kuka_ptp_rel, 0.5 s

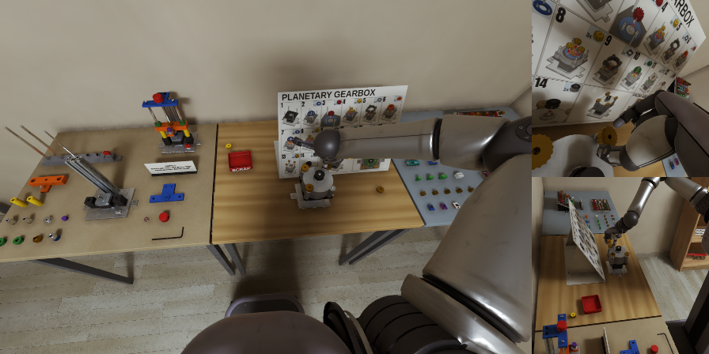R joints 121 44 36 110 63 67 -61, 513 -233 133, 0 0 -100, 68 -73 0, 17, tips 12 19 105, 12 59 105, 5 38 53, -8 36 47. Torso joints 809. Base. Camera 121 -7 670, 55 -4 -83, -7 -100 0

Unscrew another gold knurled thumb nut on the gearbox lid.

PTP_REL {A1 -11.90, A2 -12.32, A3 7.81, A4 -31.32, A5 33.91, A6 22.53, A7 32.80}
GRIP(18.0)
SET_middle({middle_x 0.0, middle_y -0.6, middle_z 6.7})
SET_ring({ring_x 0.0, ring_y -1.9, ring_z 6.7})
